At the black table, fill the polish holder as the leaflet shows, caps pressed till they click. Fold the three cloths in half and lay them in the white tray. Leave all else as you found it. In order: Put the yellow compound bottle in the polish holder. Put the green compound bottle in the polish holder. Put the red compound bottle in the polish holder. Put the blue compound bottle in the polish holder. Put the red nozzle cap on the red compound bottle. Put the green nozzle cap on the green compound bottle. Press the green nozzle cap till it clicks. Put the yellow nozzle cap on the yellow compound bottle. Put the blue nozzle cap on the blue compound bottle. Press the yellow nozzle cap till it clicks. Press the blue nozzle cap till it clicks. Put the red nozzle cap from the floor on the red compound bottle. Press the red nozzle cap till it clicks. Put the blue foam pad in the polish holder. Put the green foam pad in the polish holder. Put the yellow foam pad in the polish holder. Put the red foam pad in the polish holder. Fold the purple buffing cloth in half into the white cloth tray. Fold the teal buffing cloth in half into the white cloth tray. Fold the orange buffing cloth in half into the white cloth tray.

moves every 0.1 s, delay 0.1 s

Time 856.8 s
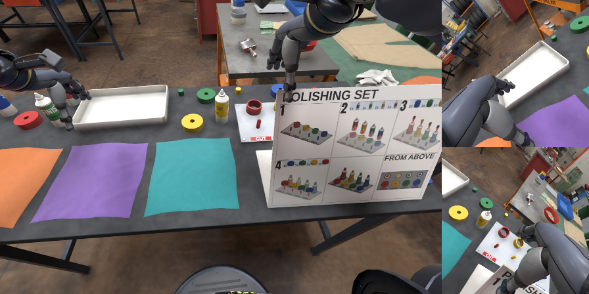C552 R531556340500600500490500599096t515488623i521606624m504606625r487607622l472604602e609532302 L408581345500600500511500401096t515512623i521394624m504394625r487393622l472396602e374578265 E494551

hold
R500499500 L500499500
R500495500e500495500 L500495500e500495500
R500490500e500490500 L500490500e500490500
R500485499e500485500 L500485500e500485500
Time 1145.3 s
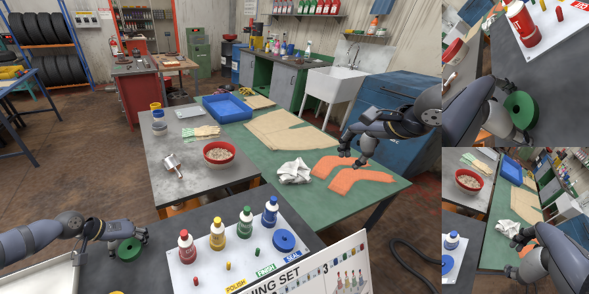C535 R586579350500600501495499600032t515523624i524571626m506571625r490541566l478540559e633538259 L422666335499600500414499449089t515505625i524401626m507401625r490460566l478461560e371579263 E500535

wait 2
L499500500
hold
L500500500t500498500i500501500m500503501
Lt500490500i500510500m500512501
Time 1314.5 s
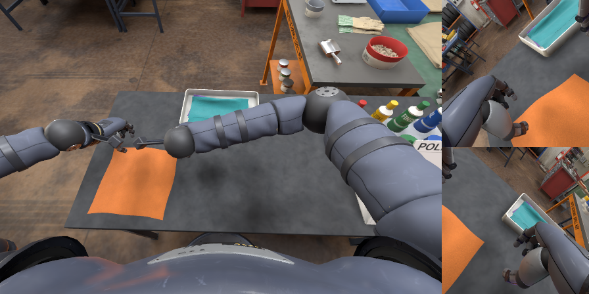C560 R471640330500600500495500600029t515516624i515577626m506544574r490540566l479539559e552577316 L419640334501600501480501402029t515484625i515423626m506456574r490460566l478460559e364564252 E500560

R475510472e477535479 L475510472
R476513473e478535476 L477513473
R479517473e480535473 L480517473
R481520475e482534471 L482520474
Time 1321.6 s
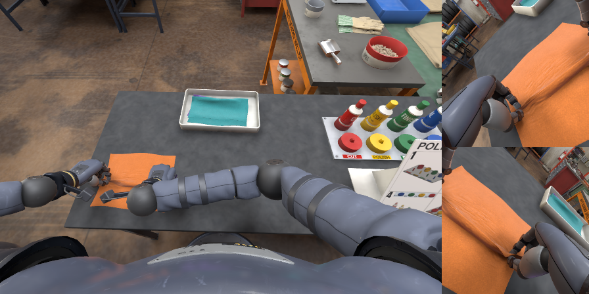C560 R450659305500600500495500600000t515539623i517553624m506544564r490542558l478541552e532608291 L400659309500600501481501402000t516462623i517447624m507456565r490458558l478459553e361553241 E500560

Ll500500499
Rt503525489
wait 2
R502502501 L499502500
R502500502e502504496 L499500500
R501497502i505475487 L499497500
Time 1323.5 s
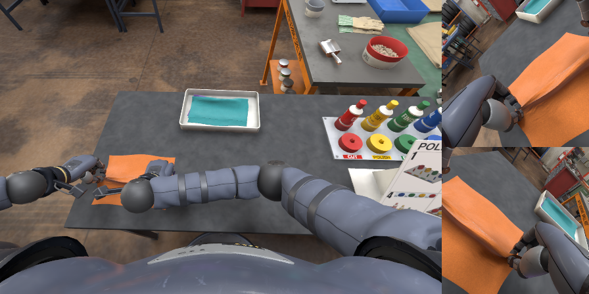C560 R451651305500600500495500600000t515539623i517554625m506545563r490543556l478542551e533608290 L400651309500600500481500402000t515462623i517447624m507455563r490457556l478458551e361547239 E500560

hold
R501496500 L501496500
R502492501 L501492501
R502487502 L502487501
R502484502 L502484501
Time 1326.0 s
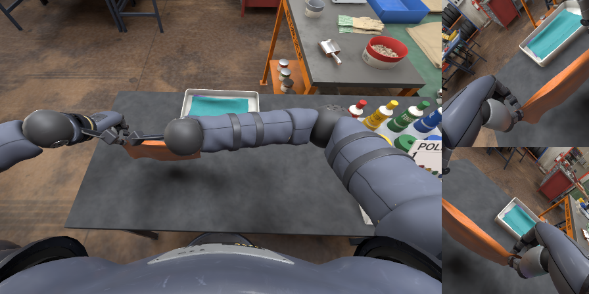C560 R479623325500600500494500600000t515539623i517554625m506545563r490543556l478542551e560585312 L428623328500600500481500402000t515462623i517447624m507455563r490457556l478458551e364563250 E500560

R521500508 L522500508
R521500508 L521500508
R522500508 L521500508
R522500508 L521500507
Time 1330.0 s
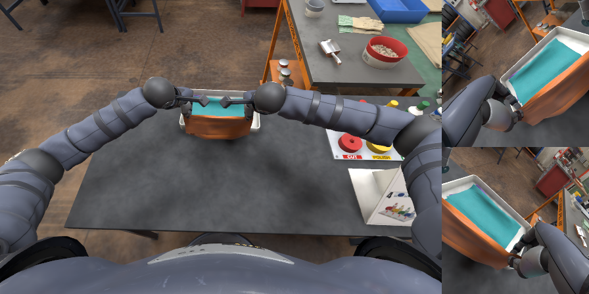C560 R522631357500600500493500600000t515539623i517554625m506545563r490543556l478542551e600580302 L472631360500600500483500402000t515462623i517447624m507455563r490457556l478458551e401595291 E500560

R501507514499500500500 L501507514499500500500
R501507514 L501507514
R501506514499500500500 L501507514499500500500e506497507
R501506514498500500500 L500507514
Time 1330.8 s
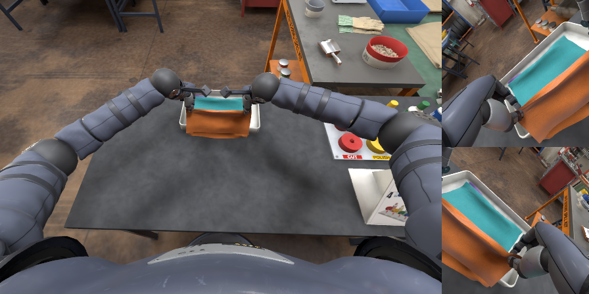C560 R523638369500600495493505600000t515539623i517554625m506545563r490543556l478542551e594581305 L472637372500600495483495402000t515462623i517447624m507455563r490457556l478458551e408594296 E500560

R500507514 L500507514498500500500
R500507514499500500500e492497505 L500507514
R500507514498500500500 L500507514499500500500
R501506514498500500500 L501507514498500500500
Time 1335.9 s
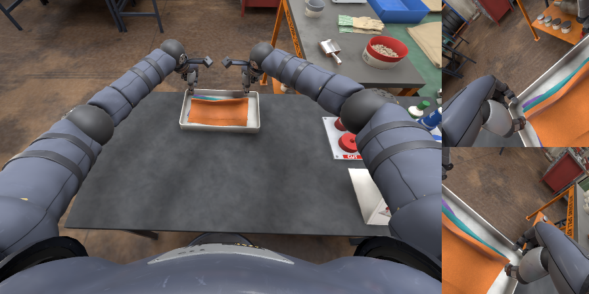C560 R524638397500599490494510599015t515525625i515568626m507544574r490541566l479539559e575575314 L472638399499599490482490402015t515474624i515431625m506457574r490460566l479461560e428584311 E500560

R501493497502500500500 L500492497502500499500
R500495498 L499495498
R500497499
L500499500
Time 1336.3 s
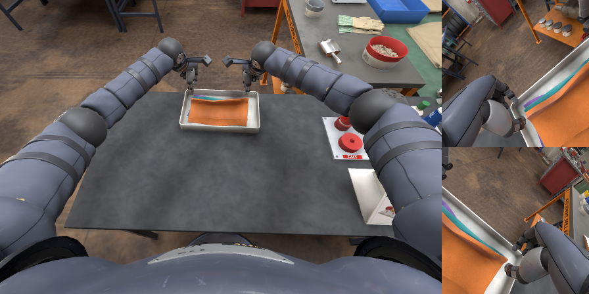C560 R524635396500600493494507600015t515525625i515568626m507544574r490541566l479539559e578575314 L472635398500600493482493402015t515474624i515431625m506457574r490460566l479461560e425585310 E500560

R500500500
hold
R500499499t500497500i500504500 L501499500t500506500i499495500
R500495499t500488500i500512500 L500495499t500514500i499487500
R501490499t500480500i500520500 L498489498t500521500i500479500
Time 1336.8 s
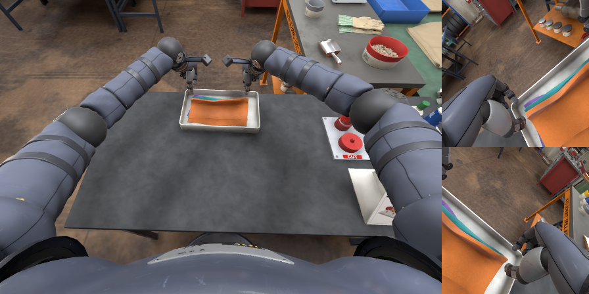C560 R524634395500600493494507600016t515525625i515569626m507544574r490541566l479539559e579575314 L472634398500600493482493402017t515475624i515430625m506456574r490460566l479461560e425584310 E500560

R501484497t500475500i500524500 L497482497t500525500i500476500
R501479496t500474499i500524499 L497478496t501525499i501477499
R502475496t500481498i500517498 L496474494i500485498
R503472495i500509498 L495471493t500508498
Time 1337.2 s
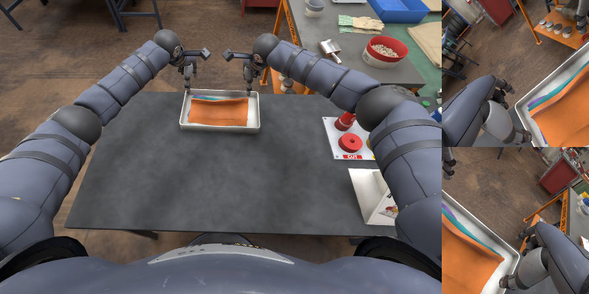C560 R524628394500600493493507600057t515498625i515597626m507544574r490541566l479539559e581572314 L471628397500600493482493402060t515504625i515401625m506456574r490460566l479461560e422583310 E500560

R502472493 L494471492
R502473491e511487499 L494472491
R502473490e512487498 L494473488t500501500
R503474488e512487498 L493474485
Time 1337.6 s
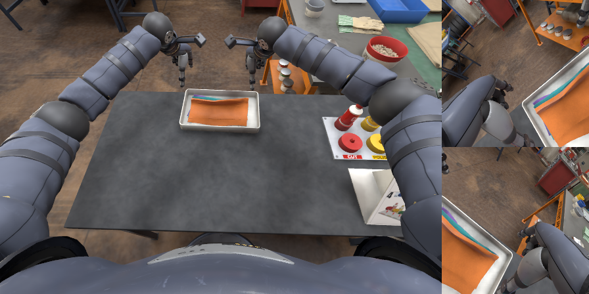C560 R526616392500600493494507600072t515488623i515605624m507544574r490541566l479539559e585567314 L469615394500600493482493402070t515512623i515397625m506456574r490460566l479461560e417579309 E500560

R503475486 L492476483
R502476484 L491477482
R502477482 L491478480e481492494
R503478481 L491479479
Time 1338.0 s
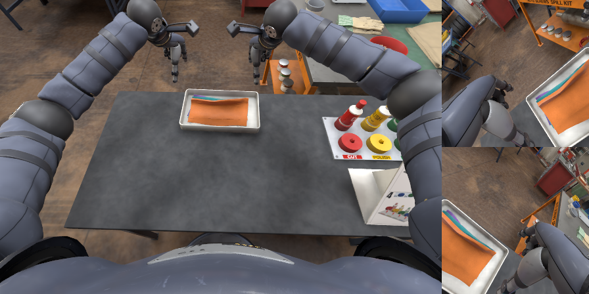C560 R527605386500600493494507600072t515488623i515605624m507544574r490541566l479539559e590563313 L465605387500600493482493402070t515512623i515397625m506456574r490460566l479461560e410577308 E500560

R502479481 L491479479
R502479482 L491480480
R502481483 L492481481
R503483484 L492483483
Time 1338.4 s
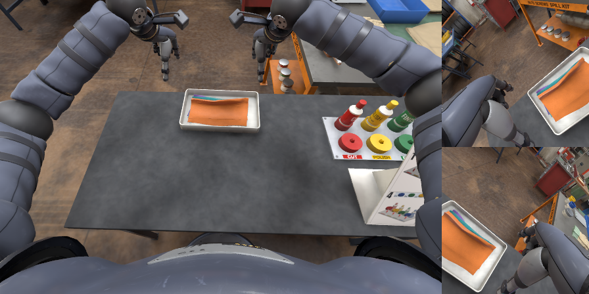C560 R528596378499600493494507600072t515488623i515605624m507544574r490541566l479539559e595559311 L461596378500600493482493402070t515512623i515397625m506456574r490460566l479461560e403574305 E500560

R501486488 L494487487
R501490492 L496491491
R501495496 L498495496
hold
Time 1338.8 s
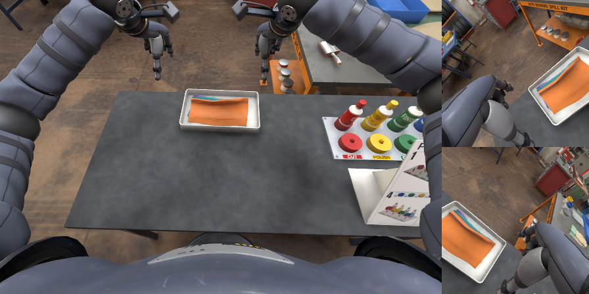C560 R528590372500600493494507600072t515488623i515605624m507544574r490541566l479539559e598557310 L459590372500600493482493402070t515512623i515397625m506456574r490460566l479461560e399573303 E500560

hold
hold
hold
L500500499
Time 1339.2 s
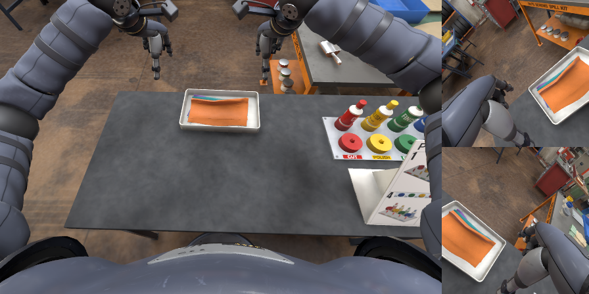C560 R529590372500600493494507600072t515488623i515605624m507544574r490541566l479539559e598557309 L459589372500600493482493402070t515512623i515397625m506456574r490460566l479461560e399572303 E500560

hold
hold
hold
hold
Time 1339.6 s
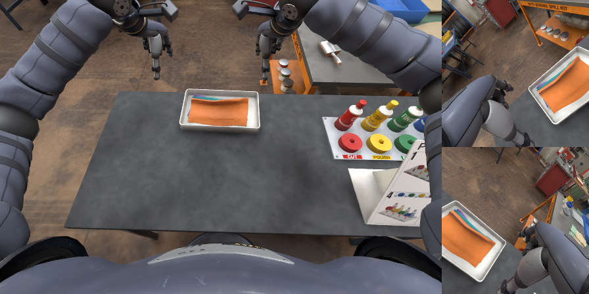C560 R529590372500600493494507600072t515488623i515605624m507544574r490541566l479539559e598557309 L459589372500600493482493402070t515512623i515397625m506456574r490460566l479461560e399572303 E500560

hold
hold
hold
hold
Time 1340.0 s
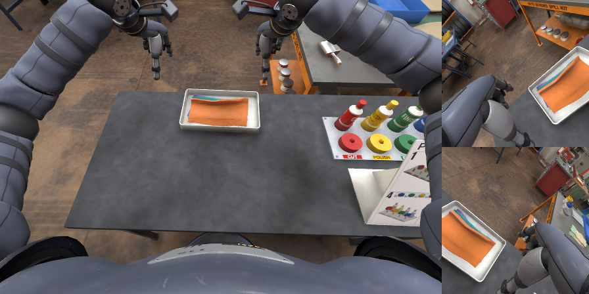C560 R529590372500600493494507600072t515488623i515605624m507544574r490541566l479539559e598557309 L459589372500600493482493402070t515512623i515397625m506456574r490460566l479461560e399572303 E500560

done
